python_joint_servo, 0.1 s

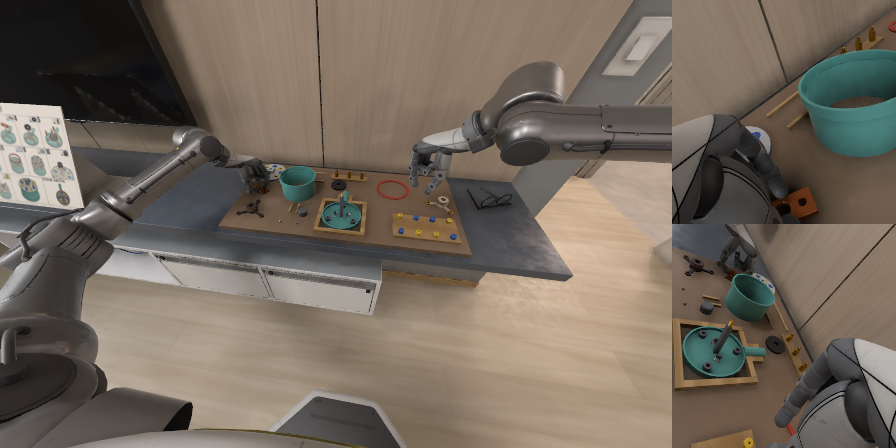R joints 95 70 -83 126 82 -48 36, 597 -120 170, 0 0 -100, 69 73 0, 7, tips 16 34 134, 17 67 135, 6 47 80, -11 44 71. L joints 42 60 -28 92 82 -65 8, 706 359 22, -10 -25 -96, -92 40 -1, 7, tips 17 -34 122, 19 -67 124, 7 -47 77, -10 -44 68. Torso joints 540. Base. Head 9 45. Camera 135 13 481, 69 11 -71, 15 -99 0
right.servo_j([1.656, 1.228, -1.455, 2.191, 1.437, -0.841, 0.624])
right.gripper.move(0.007)
right.move_thumb(0.016, 0.034, 0.134)
right.move_index(0.017, 0.067, 0.135)
right.move_middle(0.006, 0.047, 0.080)
right.move_ring(-0.011, 0.044, 0.071)
left.servo_j([0.725, 1.049, -0.484, 1.601, 1.423, -1.136, 0.145])
left.gripper.move(0.007)
left.move_thumb(0.017, -0.034, 0.122)
left.move_index(0.019, -0.067, 0.124)
left.move_middle(0.007, -0.047, 0.077)
left.move_ring(-0.010, -0.044, 0.068)
torso.move(0.540)
base.move(0.000, 0.000, 0.000)
head.move(0.154, 0.789)

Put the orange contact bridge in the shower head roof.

left.servo_j([0.729, 1.052, -0.483, 1.603, 1.425, -1.141, 0.147])
left.gripper.move(0.000)
left.move_thumb(0.018, -0.039, 0.121)
left.move_index(0.019, -0.062, 0.122)
left.move_middle(0.007, -0.047, 0.074)
left.move_ring(-0.010, -0.044, 0.066)
base.move(0.000, 0.000, 0.001)
